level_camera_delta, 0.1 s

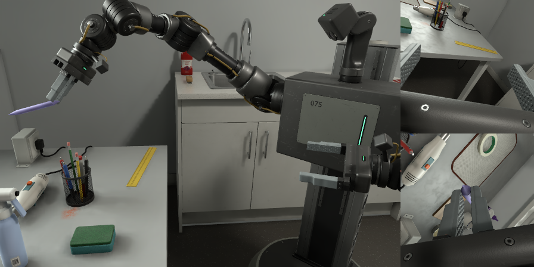R -378 205 753, -52 76 -39, -18 -54 -82, 11. L 252 302 601, -90 7 43, 41 -21 89, 110. Camera 528, 1 37 93, 100 -2 0

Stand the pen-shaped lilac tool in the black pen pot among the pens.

R500499500470544478489 L500500500
